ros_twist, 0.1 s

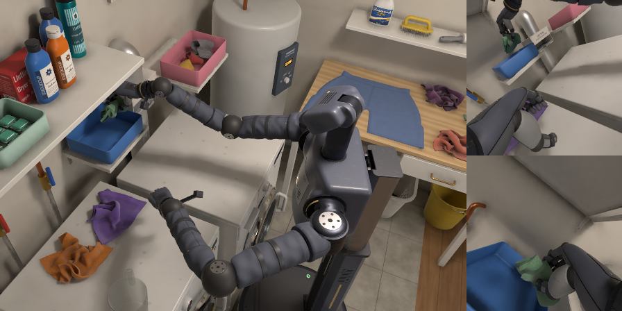R 818 -308 1184, 51 -7 -86, 85 -12 51, 21, tips 14 31 124, 21 66 125, 4 66 125, -13 70 121, -28 64 110. L 572 -5 993, 0 -25 -97, -58 79 -21, 56, tips 15 -11 124, 21 -82 125, 4 -82 125, -13 -82 122, -28 -85 109. Base. Camera 344 934 2224, 1 -70 -71, -100 -7 6

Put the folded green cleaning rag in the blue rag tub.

right_twist: {linear: {x: 0.043, y: -0.013, z: -0.096}, angular: {x: 0.09, y: 0.49, z: -0.17}}
right_gripper: {position: 0.005}
right_thumb: {thumb_x: 0.000, thumb_y: 0.000, thumb_z: 0.000}
right_index: {index_x: 0.000, index_y: 0.000, index_z: 0.000}
right_middle: {middle_x: 0.000, middle_y: 0.000, middle_z: 0.000}
right_ring: {ring_x: 0.000, ring_y: 0.000, ring_z: 0.000}
right_little: {little_x: -0.009, little_y: -0.011, little_z: 0.000}
left_twist: {linear: {x: 0.000, y: 0.000, z: 0.000}, angular: {x: 0.00, y: 0.00, z: 0.00}}
left_gripper: {position: 0.056}
left_thumb: {thumb_x: 0.000, thumb_y: 0.000, thumb_z: 0.000}
left_index: {index_x: 0.000, index_y: 0.000, index_z: 0.000}
left_middle: {middle_x: 0.000, middle_y: 0.000, middle_z: 0.000}
left_ring: {ring_x: 0.000, ring_y: 0.000, ring_z: 0.000}
left_little: {little_x: 0.000, little_y: 0.000, little_z: 0.000}
cmd_vel: {linear: {x: 0.000, y: 0.000}, angular: {z: 0.00}}
